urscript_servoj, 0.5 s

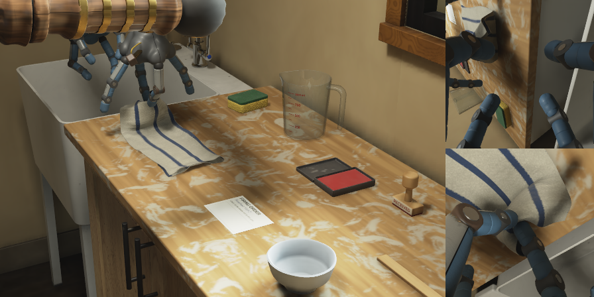R joints -1 83 -95 85 84 -79 -7, 599 243 984, 0 9 -100, -6 99 9, 0, tips 0 -16 178, 115 0 177, 1 3 177, -116 0 177. L joints 12 100 129 85 -105 -105 -134, 564 483 1006, 0 -79 -61, -71 44 -56, 85, tips 0 52 178, 52 0 179, 0 -52 179, -52 0 179. Torso joints 394. Camera -22 -1371 1635, 41 81 -42, 89 -46 -1
servoj([-0.0107, 1.4531, -1.6616, 1.4805, 1.4636, -1.3729, -0.1269]) # right
rq_move(255) # right
set_thumb([0.000, -0.016, 0.178]) # right
set_index([0.115, 0.000, 0.177]) # right
set_middle([0.001, 0.003, 0.177]) # right
set_ring([-0.116, 0.000, 0.177]) # right
servoj([0.2117, 1.7482, 2.2514, 1.4860, -1.8342, -1.8301, -2.3324]) # left
rq_move(145) # left
set_thumb([0.000, 0.052, 0.178]) # left
set_index([0.052, 0.000, 0.179]) # left
set_middle([0.000, -0.052, 0.179]) # left
set_ring([-0.052, 0.000, 0.179]) # left
set_torso([0.394])

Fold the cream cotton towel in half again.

servoj([0.4160, 1.3544, -1.6398, 1.7955, 1.4570, -1.1517, -0.2914]) # right
set_thumb([0.000, -0.003, 0.170]) # right
set_index([0.116, 0.000, 0.177]) # right
set_middle([0.000, -0.017, 0.163]) # right
servoj([0.2144, 1.7456, 2.2521, 1.4820, -1.8337, -1.8303, -2.3317]) # left
set_index([0.053, 0.000, 0.179]) # left
